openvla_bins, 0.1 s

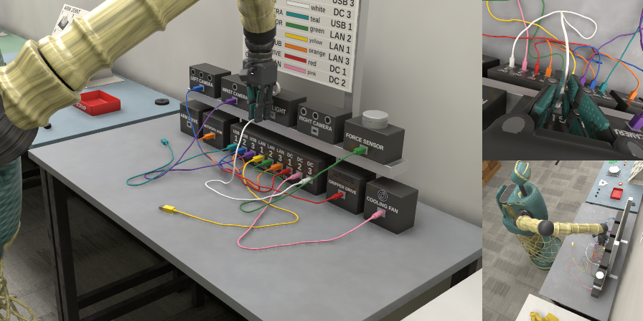R 50 -126 1709, 1 91 41, -64 -31 71, 11. Camera 751, 1 -92 -39

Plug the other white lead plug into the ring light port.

128 128 128 128 128 128 0
